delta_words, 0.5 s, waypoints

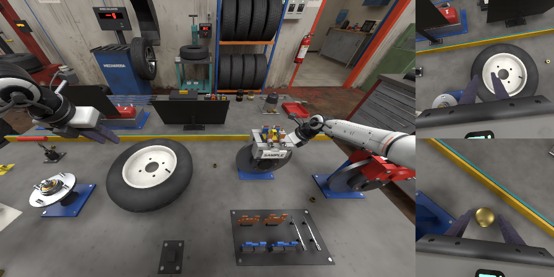R 362 539 506, -22 90 37, 86 0 51, 78. L -340 328 346, 0 90 43, 100 0 0, 38. Base. Head 0 43. Camera 1369, 0 68 73, 100 0 0

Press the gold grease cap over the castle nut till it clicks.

R right 0 tipaway 0 close 35 L right 0 B500500500
